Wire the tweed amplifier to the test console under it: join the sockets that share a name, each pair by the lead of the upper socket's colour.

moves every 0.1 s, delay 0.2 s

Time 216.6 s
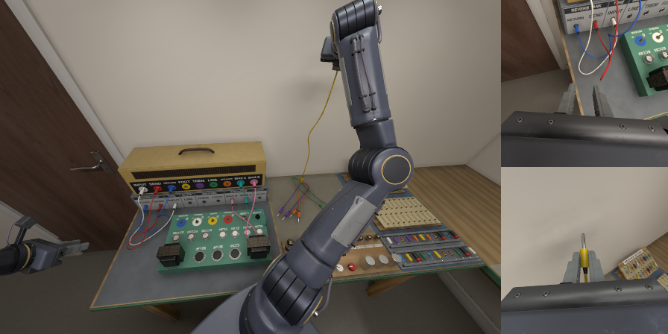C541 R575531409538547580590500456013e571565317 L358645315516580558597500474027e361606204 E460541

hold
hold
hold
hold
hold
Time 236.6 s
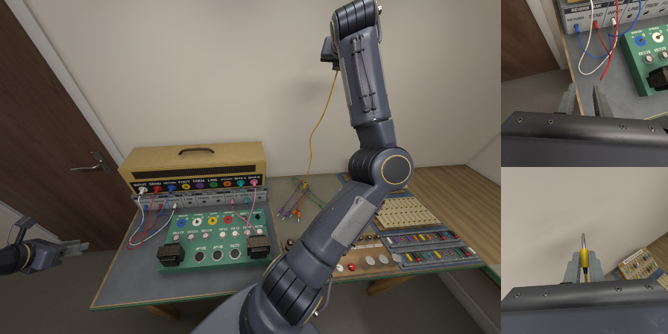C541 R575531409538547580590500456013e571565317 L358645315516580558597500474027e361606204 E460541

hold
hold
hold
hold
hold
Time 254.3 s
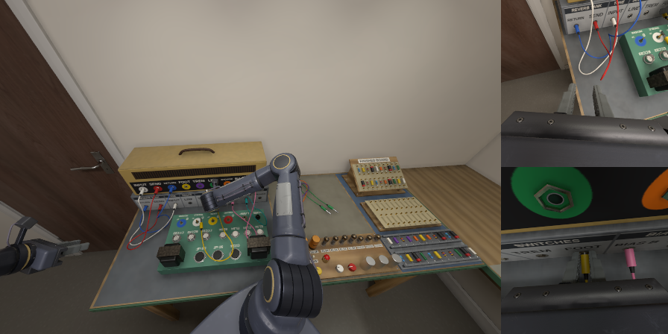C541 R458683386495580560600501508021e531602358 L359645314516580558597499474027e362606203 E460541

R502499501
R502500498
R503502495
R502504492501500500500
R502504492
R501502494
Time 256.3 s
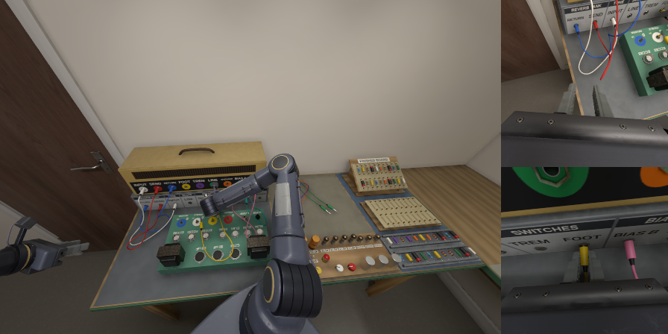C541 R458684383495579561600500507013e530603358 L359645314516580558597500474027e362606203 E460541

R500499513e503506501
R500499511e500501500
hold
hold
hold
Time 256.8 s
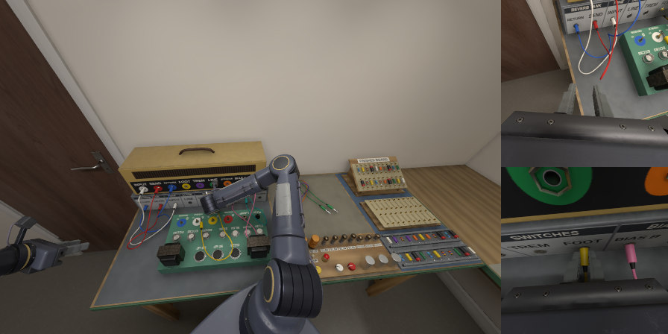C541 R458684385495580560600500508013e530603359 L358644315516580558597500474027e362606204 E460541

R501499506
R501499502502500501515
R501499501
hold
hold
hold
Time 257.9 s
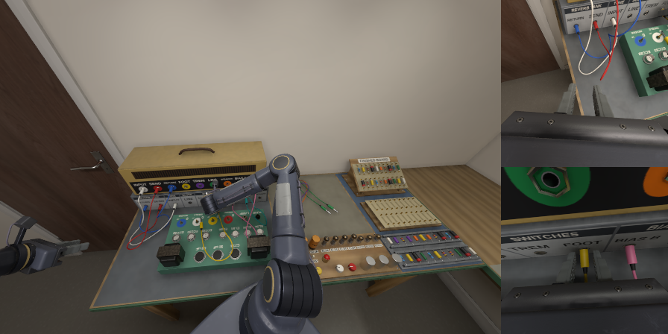C541 R458684384495579562600500508028e531603358 L359644314516580558597499474027e362606203 E460541

R514461486499499500500e518471489 L542507516500499500500
R521458493498498499500e528467484 L547508517500496501500e501488519
R526456500498497499500e535464478 L548508517499494501500e502485523
R529456503498497500500e537464472 L547508517498493500500e504482529
R530457503497497500500e537465468 L546509517498492500500e506481534
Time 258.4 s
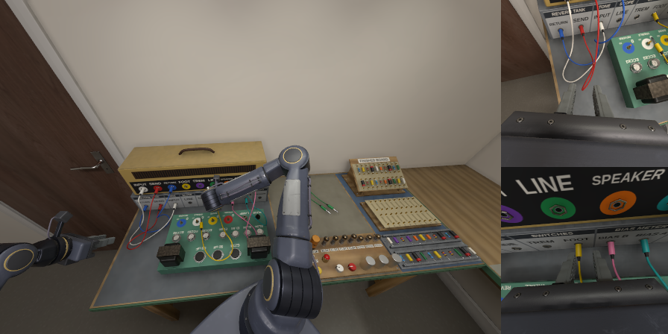C541 R464667378494579561600500509028e539589353 L378648321514580558597500477027e362601209 E460541

R533460503497497500500e537467463 L547509518499492500500e508482538
R537467504497497499500e536471459 L546508517499491500500e511485541
R543476505497496499500e537478457 L546508517498491500500e513489545
R548483505496495499500e537485457 L547508517498491500500e515493548
R552492505496495499500e537494460 L547509517498490500500e518496550
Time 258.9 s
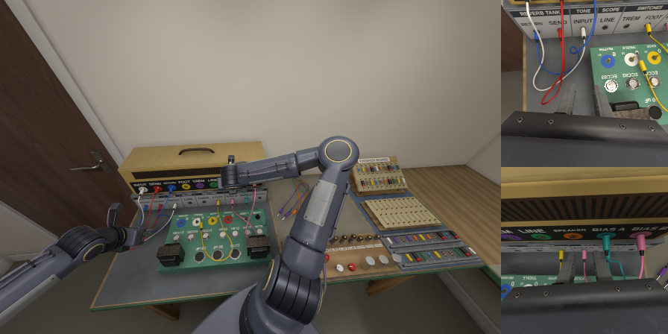C541 R481645380491582556599500515028e559570333 L403654331505582557600500491027e366592228 E460541

R552498506496495499500e536505467 L546509516498490499500e521500550
R554501506496495499500e536513471 L546509517498490499500e526502551
R554501505496495498500e534518473 L545509517498490500500e529503550
R554500505496495498500e532521476 L543510515498490500500e532505546
R552500505496495498500e528523478 L537510512498491499500e529507538
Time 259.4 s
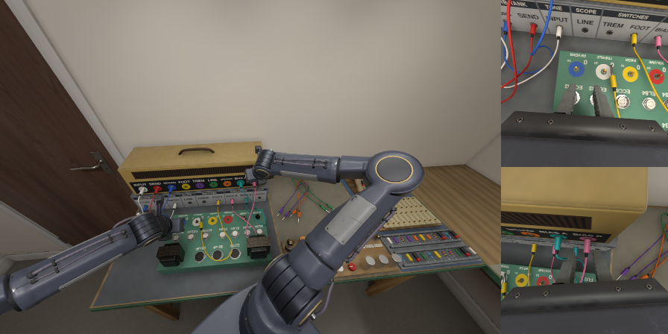C541 R508641382487587548597501525028e579569312 L428659340495584554600500509027e378590255 E460541

R552500505496495498500e524523480 L524512507499494499500
R552500504496495498500e520522482 L510512503500497500500
R551500504497495498500e517520485 L502507500
R550500504497495498500e513517488
R553501505496495498500e511517491
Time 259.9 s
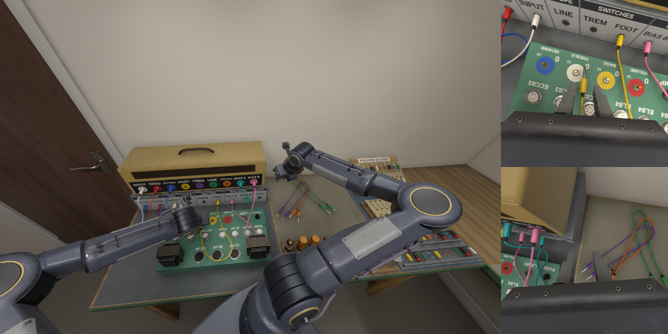C541 R537641385485590540594501534028e593581299 L444665346488586550597500522027e390593272 E460541

R550504504496495498500e508516496
R543512504497496498500e507516498
R532520503498497498500e506516501
R517521501e505514502
R505516499
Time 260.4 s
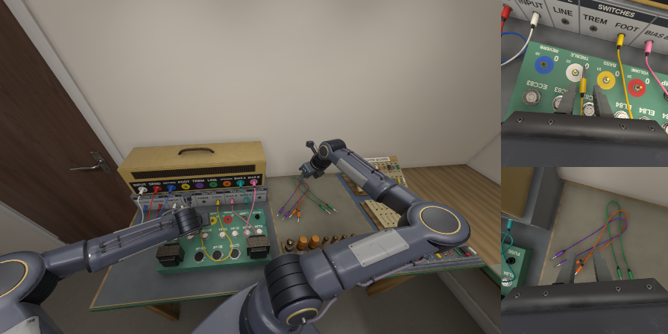C541 R564644388484593532590501543028e599591294 L444666346488586550597500522027e390594272 E460541

R500509498
hold
hold
hold
hold
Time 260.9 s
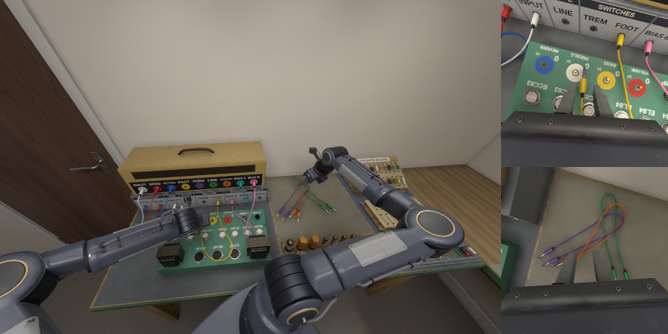C541 R569652388485594531590500544028e600595295 L444666346488586550597500522027e390594272 E460541

hold
R499499498
hold
L499499498
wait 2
L499508503
L497517507
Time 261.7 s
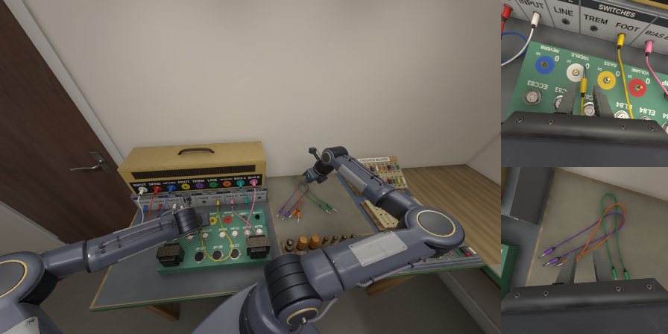C541 R568652388485594531590500544028e600595295 L444666346488586550597500522027e390594272 E460541

L498523506
L499524502
L499518500
L499512499
L500506499e498508501
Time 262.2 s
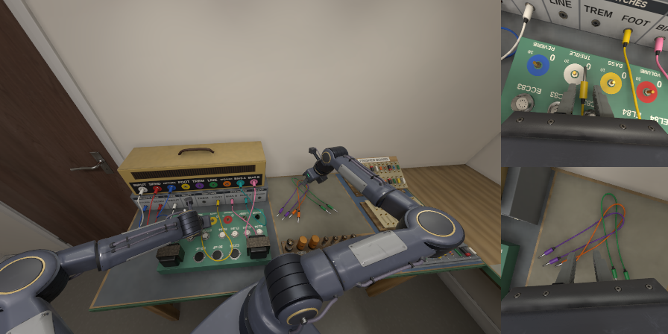C541 R568652388485594531590500544028e600595294 L444675349488586550597500522027e391599275 E460541

Le499505501
hold
L500502498500500500472
hold
hold
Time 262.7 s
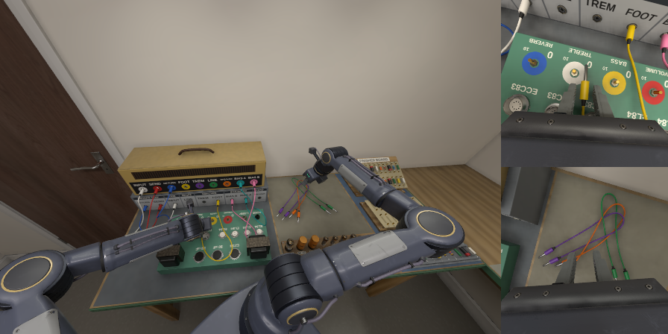C541 R568652388485594531590500544028e600595295 L443678349488586550597500522027e391601276 E460541

hold
hold
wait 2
L499502499499500500500
hold
hold
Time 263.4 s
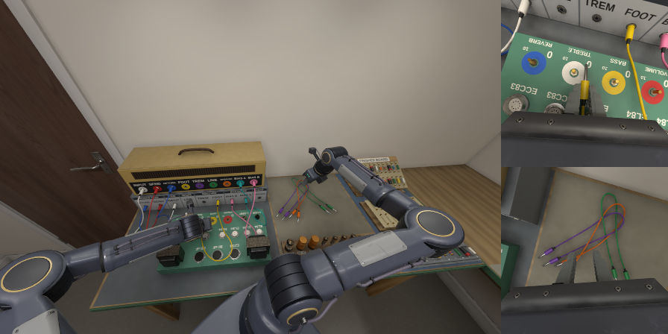C541 R568652388485594531590500544028e600595295 L443678349488585551597500522012e391601276 E460541

L500493497
L499482495
L497470497500501500500
L491465501501502500500
L481468511501504500500e490490486
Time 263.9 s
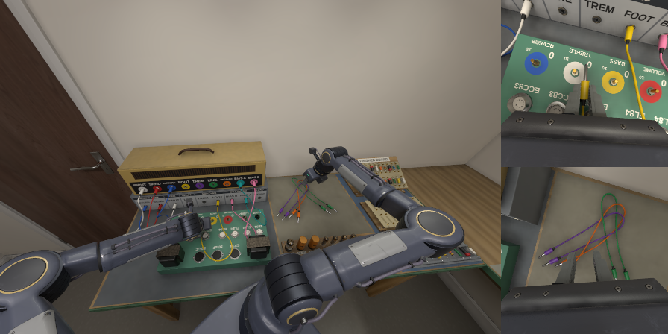C541 R568652388485594531590500544028e600595294 L443675348488586550597500522012e390599274 E460541

L473474521502506500500e488499487
L469477525502507500500e490500489
L469477525502507500500e492502492
L474481525502506501500e497505499
L480486525502504501500
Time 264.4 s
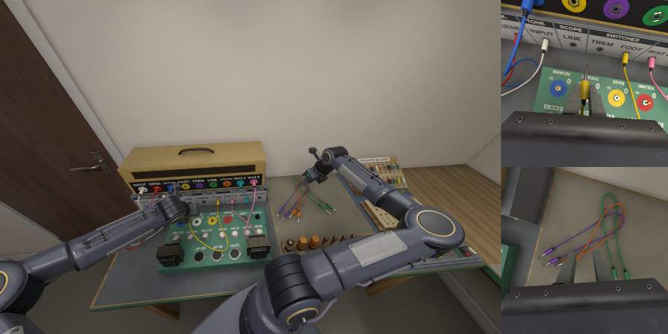C541 R568652388485594531590500544028e600595295 L432659356493585553599500514012e386594268 E460541

R500499499 L489492521501502500500
L496497515
L500499507
L500499502
hold
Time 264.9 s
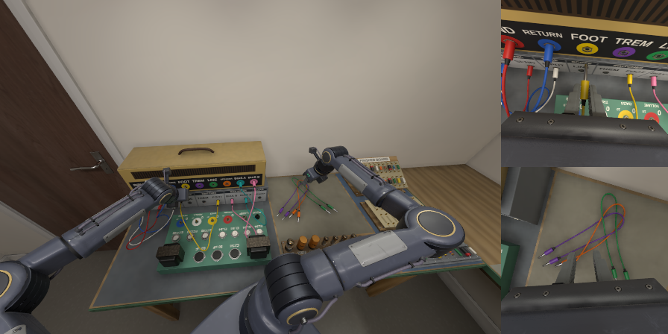C541 R568652388485594531590500544028e600595294 L424653369496584554600500507012e386596269 E460541

hold
L498499502
L498499505
L498500507
L499500508
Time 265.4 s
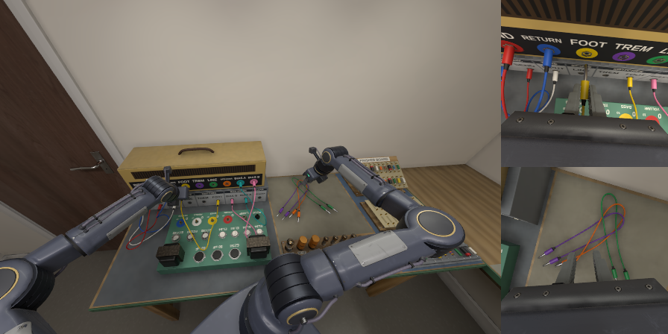C541 R568652388485594531590500544028e600595295 L423653371496584554600500507012e387596270 E460541

L499499508
L499499508
L499499510
L499498512
L499498513
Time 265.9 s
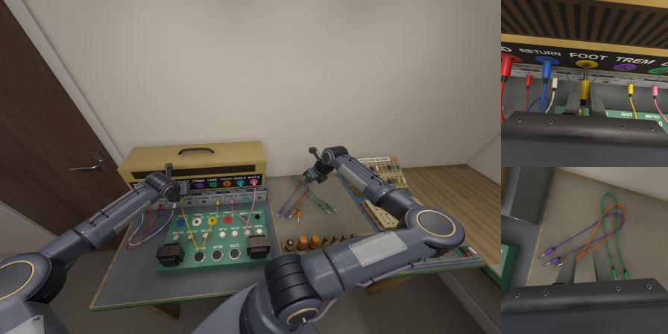C541 R568652388485594531590500544028e600595295 L423653376496584554600500507012e390598273 E460541

L499498513
L498498516502500500500
L498498518
L498498515
hold
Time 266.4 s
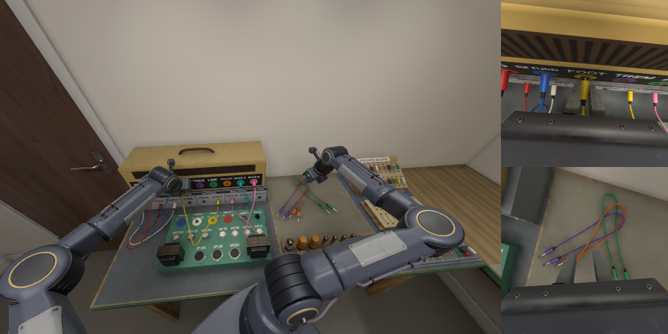C541 R568651389485594531590500544028e600595295 L423654383496585553600500507013e394600279 E460541

hold
hold
L499498504e497504499
L499498500503500500515
hold
L500498500
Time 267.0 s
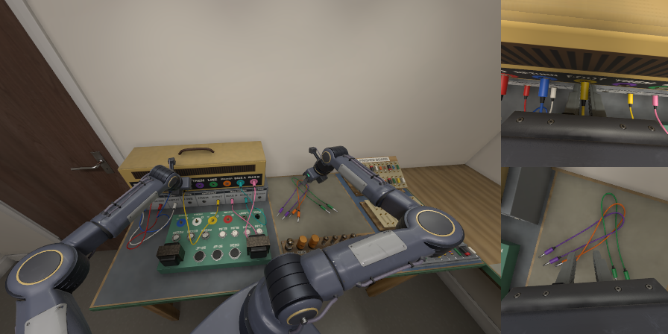C541 R568652388485594531590500544028e600595295 L423654384496585553600500507012e395602280 E460541

hold
R501498497 L500497496
R504500491501506500500 L500488492
R507503485502514501500 L500481486
R511505479503520501500e502491474 L495479477500501500500
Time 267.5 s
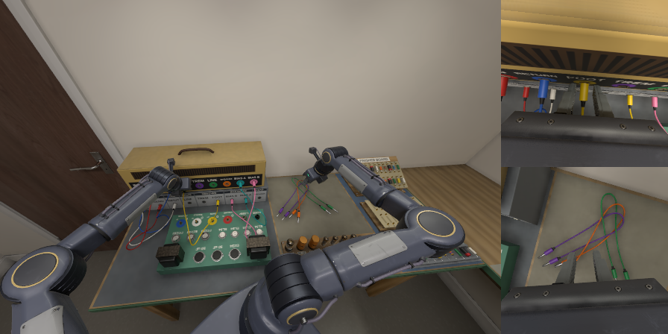C541 R569652388485594531590500544028e600595294 L423653383496584555600500507027e394601278 E460541

R512506476503523501500e510518473 L489481471500502500500
R514507477504525501500e518557477 L482486467501503500500
R518508479505529501500e516572482 L475494462501504500500e470495463
R519508483505532500500e508558490 L469498459500505500500e469499458
R518509488505533499500e502532496 L463500458500506500500e470501455
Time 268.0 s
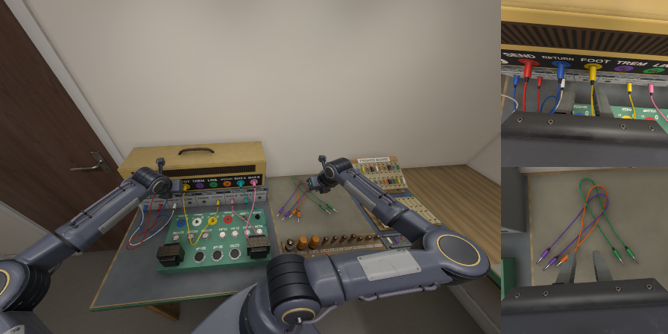C541 R574655378497592540600500508028e605604281 L418644371497583556600500505027e385594267 E460541

R516508493505533498500e500509502 L462499461501506500500e474502454
R516509497504532498500e499499509 L463500463501505500500e478504455
R517509499504532498500e499498515 L462500464501506500500e481506455
R517508499504533497500e498499520 L461499463501506500500e483509455
R516508497503532496500e497500523 L462499464501506499500e487510458
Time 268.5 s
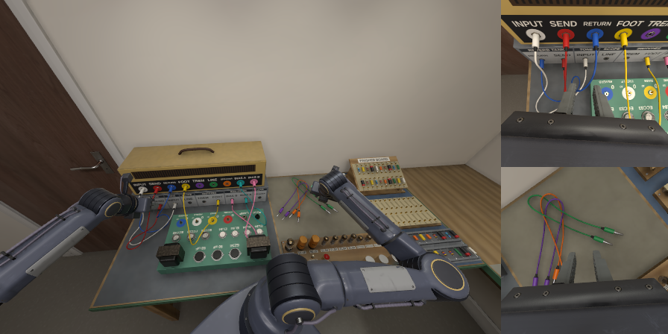C541 R584660373524587542586500450028e607619280 L399644350503582557600500495027e370594244 E460541

R516508497503532496500e496502525 L462500464501506499500e490510458
R516508497503532496500e495501526 L462499463501505500500e492513460
R515508496502532496500e494494528 L462499463501505500500e494515461
R514508496501532496500e492482529 L463500465501506500500e497514465
R514509496501532495500e489474532 L463500465501506500500e499513470
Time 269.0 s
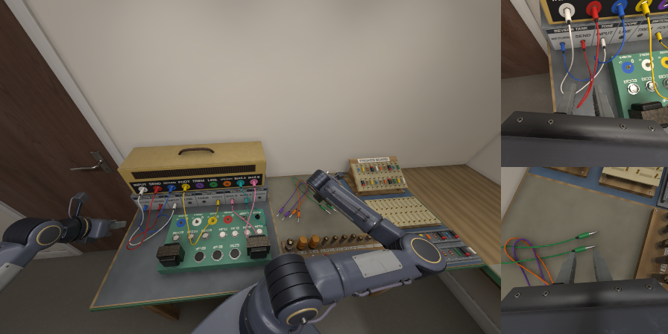C541 R593666372551583523541500409028e605620292 L377644331510581558599500484027e362600219 E460541

R514508499500532495500e485473535 L470501471500505500500e499514478
R513508503500532495500e481478538 L480502480500503500500e499510486
R511508510500532495500e477485542 L489502489
R510508516499532496500e471492548 L496501494
R509508520498531496500e467500548 L499499498
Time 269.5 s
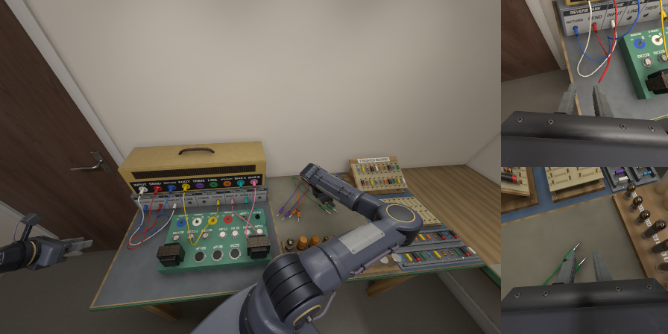C541 R601671372563577488482500402028e599608310 L359644316515580558597500475027e361607205 E460541

R508509521498529496500e464508547
R505510517498522497500e467510538
R503512509499512499500e478508523
R502510503500504499500e490506509
R501505500501501500500e497503503
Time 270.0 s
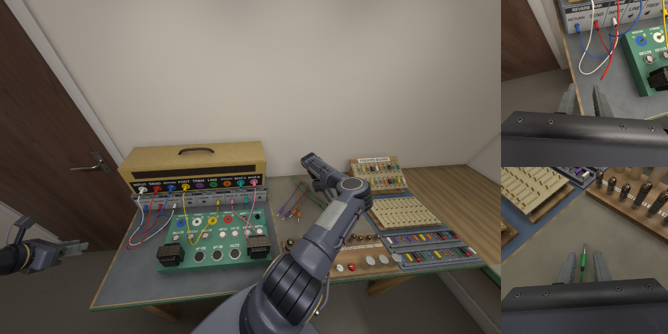C541 R605676381552571452433500426028e581609335 L358644314515580558597500474027e361607203 E460541

R500500499501500500500
hold
hold
R503506497500504500500 L500500499
R504514495500507500500
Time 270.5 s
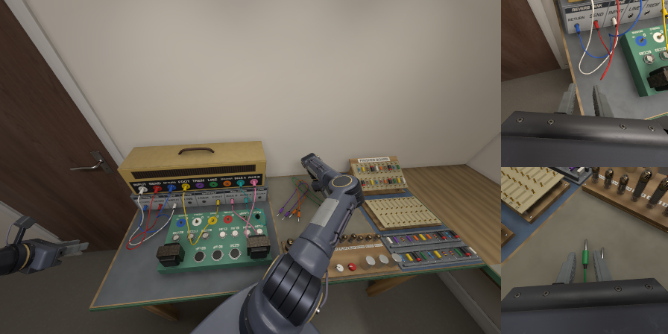C541 R606679383550571451430500429028e579610338 L358644314515580558597500475027e361607203 E460541

R503522496500506500500
R502525497500504500500
R501522498
R500515499
R500506499
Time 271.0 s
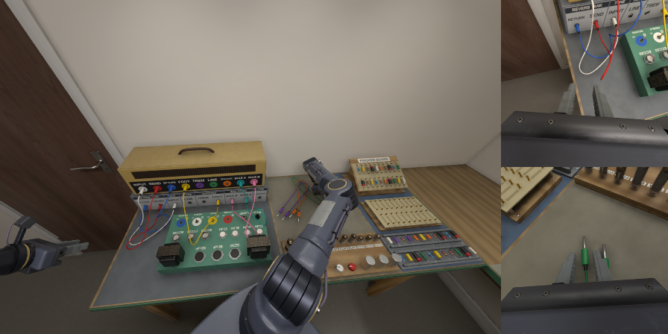C541 R607688381546571446424500435028e578617340 L358644314515580558597500475027e361607203 E460541

hold
hold
R500502499501500501473
hold
hold
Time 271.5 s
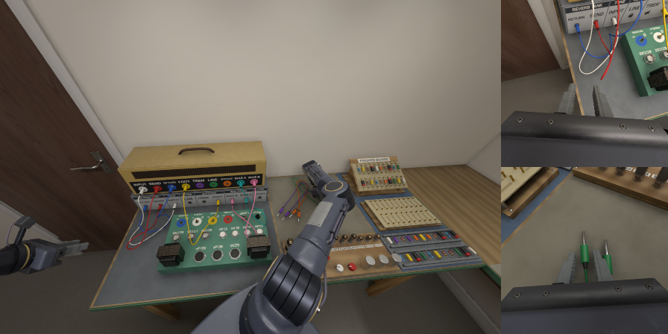C541 R607691381546571446423500436027e577620341 L358644314515580558597500475027e361607204 E460541

R500502499500500500500
hold
hold
hold
hold
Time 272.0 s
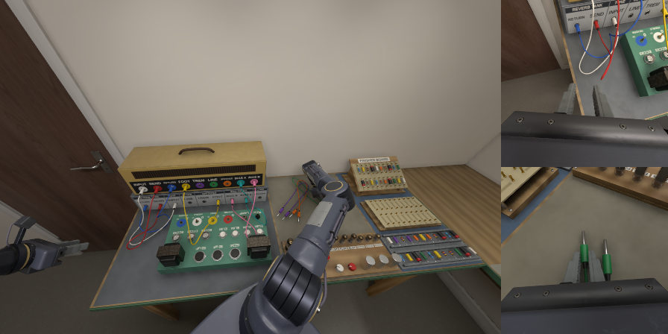C541 R607691381546571446423500436012e577620341 L358644314515580558597500475027e361607204 E460541

R498491502501496500500
R495477507501491500500e504483497
R492462512500484500500e504473494
R491454517500477500500
R493452523500471500500
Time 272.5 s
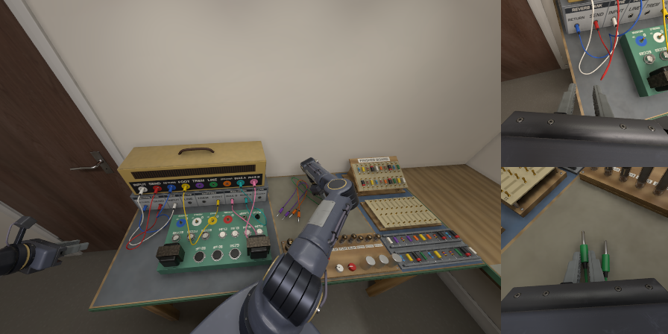C541 R606685384550571451430501429012e578616340 L358644314515580558597500475027e361607203 E460541

R496455526500468500500
R499460527500467499500e502467487
R500463528500466499500e504471484
R499465528500466499500e504472482
R498465528500466499500e504472480
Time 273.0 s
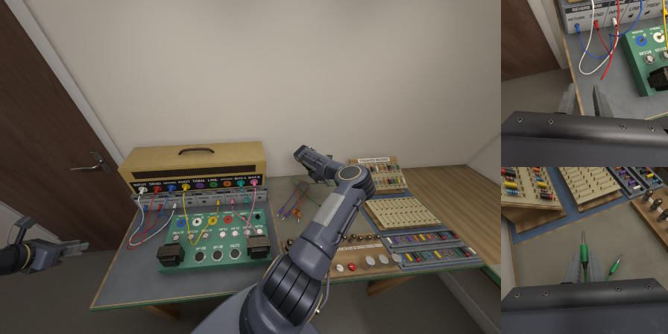C541 R603662398570570486480500402012e578596334 L358645314515580558597500475027e361608203 E460541

R497464527501466499500e505474478
R495460527501466499500e505475476
R492454525501467499500e503475474
R489450523502468498500e502476474
R487447519502470498500e501478475
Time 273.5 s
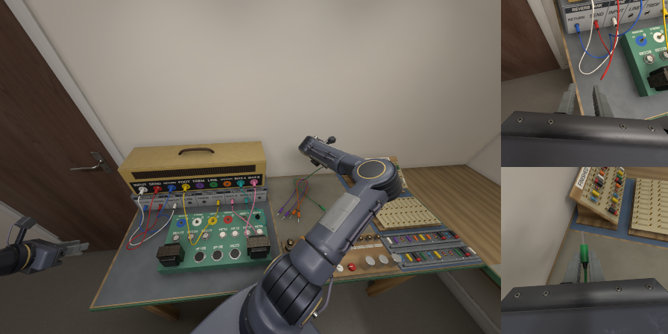C541 R602641414565569532544500410012e581581322 L358645314515580558597500474027e361608203 E460541

R486446515502474498500e500482478
R484445512503477497500e499484480
R483446509504480497500e499487483
R483445507504481498500e499491486
R483447506504482498500e501496490
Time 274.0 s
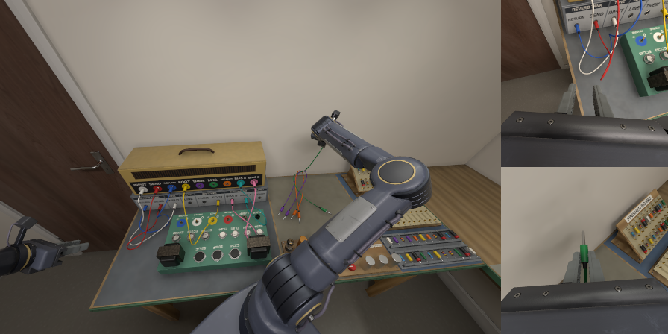C541 R593612423544564563582500443012e580570310 L358645314515580558597500474027e361608204 E460541

R484449505504483498500e502499494
R485451504504485499500e502501499
R488463503503488499500
R492476502502492499500
R497488501
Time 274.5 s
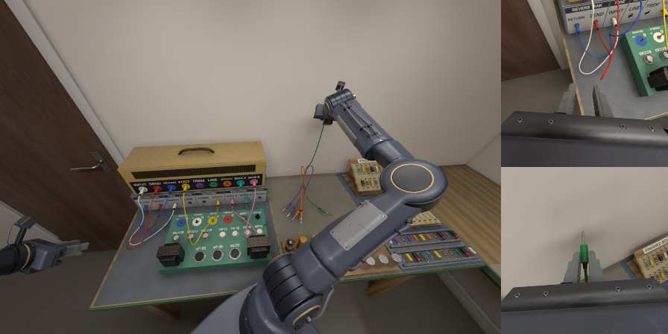C541 R585585427523558578596501471012e581567305 L358644314515580558597500474027e361608204 E460541

R499496499
hold
hold
hold
hold
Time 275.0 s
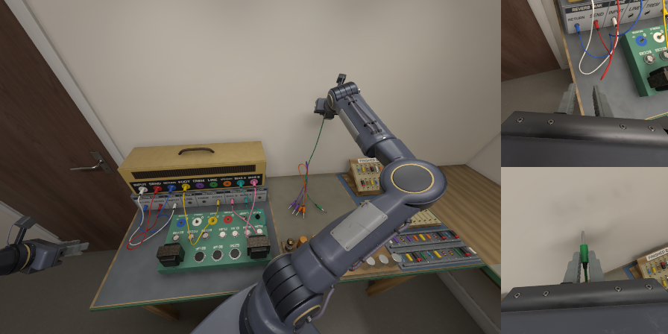C541 R583581427520557580597500476012e581567305 L358644314515580558597500475027e361608204 E460541

R501499499
hold
hold
hold
R498488497503497500500
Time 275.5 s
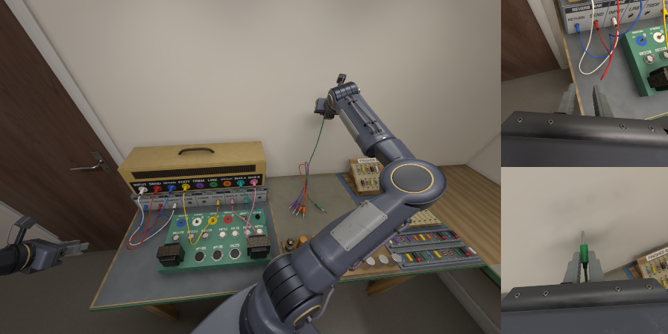C541 R583581428520557580597500476012e581567306 L358644314515580558597500475027e361608204 E460541

R496475497506495499500
R494464496508493499500
R492458496509492499500e503501496
R492455495510491499500e504503497
R491454494511491499500e504503498
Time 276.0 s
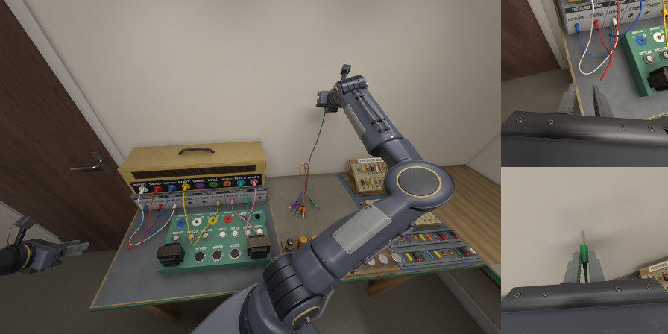C541 R581569427514549586599501484012e581567303 L358644314515580558597500474027e361608204 E460541

R490454493511491499500
R490456491510490500500
R489456488510490500500
R488456486510489500500
R487457484509489501500
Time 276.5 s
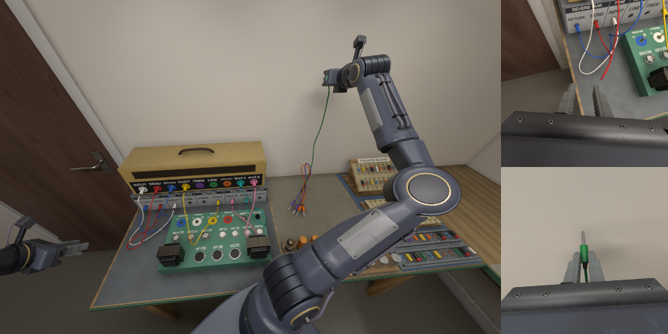C541 R575545424498532595600501502012e583568302 L358645314515580558597500474027e361608204 E460541

R487460484509489502500
R487461483509489502500
R488464483508490502500e499503508
R489470485506492502500
R494480490504495501500
